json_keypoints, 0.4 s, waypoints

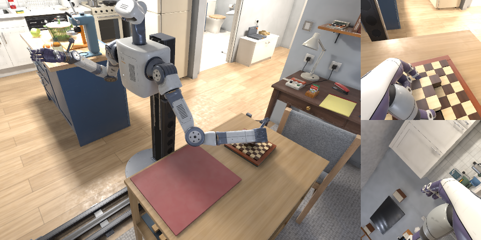R 434 -286 463, 45 88 15, 80 -47 37, 96, tips 15 -12 123, 21 106 124, 4 106 125, -13 107 122, -28 104 102. L -262 607 52, -57 10 -81, 0 99 13, 42, tips 15 -8 124, 15 -85 125, 6 -45 63, -10 -43 56, -22 -41 51. Base. Camera 720 955 883, -59 -55 -60, -71 71 5
{"right": {"points": [379.8, -391.4, 445.1, 387.8, -258.4, 441.3, 480.4, -313.4, 484.5], "thumb": [14.9, -12.0, 123.1], "index": [21.1, 105.6, 124.2], "middle": [3.9, 106.3, 125.3], "ring": [-12.6, 106.7, 121.6], "little": [-28.1, 104.4, 102.2]}, "left": {"points": [-193.4, 594.7, 149.8, -261.9, 638.0, 55.9, -261.9, 576.1, 48.1], "thumb": [15.3, -8.0, 124.4], "index": [15.4, -85.4, 125.4], "middle": [6.4, -45.3, 62.7], "ring": [-10.2, -43.2, 55.9], "little": [-21.6, -41.3, 51.0]}, "base": [0.0, 0.0, 0.000]}

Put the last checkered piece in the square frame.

{"right": {"points": [379.7, -391.4, 445.2, 387.7, -258.5, 441.3, 480.3, -313.4, 484.5]}, "left": {"points": [-193.7, 606.1, 147.3, -262.4, 632.6, 49.6, -262.4, 585.4, 48.2], "thumb": [16.3, -28.0, 122.5], "index": [16.4, -65.3, 123.4], "middle": [6.4, -45.4, 62.6], "ring": [-10.6, -42.8, 56.2], "little": [-21.2, -41.3, 51.1]}}
